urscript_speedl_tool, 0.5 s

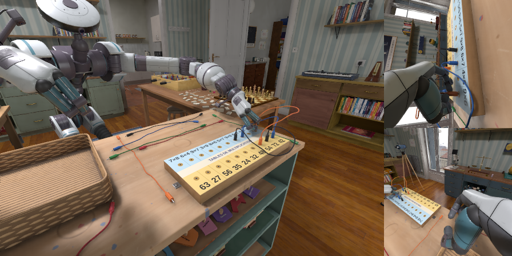R -262 129 379, 28 88 39, 81 0 -58, 11, tips 24 36 133, 26 81 135, 8 54 93. L 291 308 697, 74 65 -20, 18 10 98, 0, tips 21 -48 130, 37 -69 136, 8 -55 79. Camera 372, -1 41 91, 100 2 0

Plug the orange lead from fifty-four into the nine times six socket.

speedl(in_tool([-0.001, 0.000, 0.000, 0.00, 0.00, 0.00]), a=5) # right
rq_move(232) # right
set_thumb([0.000, 0.000, 0.000]) # right
set_index([0.000, 0.000, 0.000]) # right
set_middle([0.000, 0.000, 0.000]) # right
speedl(in_tool([0.000, 0.004, 0.004, 0.00, 0.00, 0.00]), a=5) # left
rq_move(255) # left
set_thumb([0.000, 0.000, 0.000]) # left
set_index([0.000, 0.000, 0.000]) # left
set_middle([0.000, 0.000, 0.000]) # left
